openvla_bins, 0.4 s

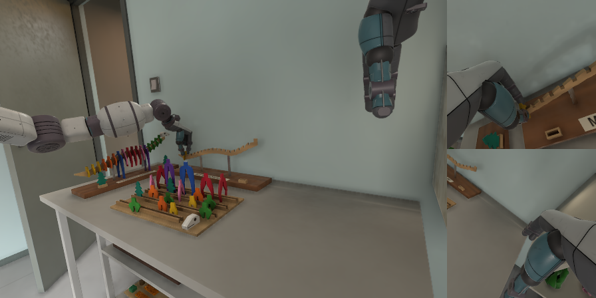R 234 -69 351, 6 98 18, 51 -19 84, 119, tips 21 -14 152, 30 130 154, 6 130 155. L -198 12 1205, 6 97 22, -51 22 -83, 3, tips 21 -42 153, 24 -76 155, 9 -56 79. Base. Camera 338, -6 -98 -18

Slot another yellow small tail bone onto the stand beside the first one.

128 128 128 128 128 128 255 128 128 128 128 128 128 128 128 128 128 122 127 128 128 128 32 128 134 128 128 123 128 128 129 136 128 128 128
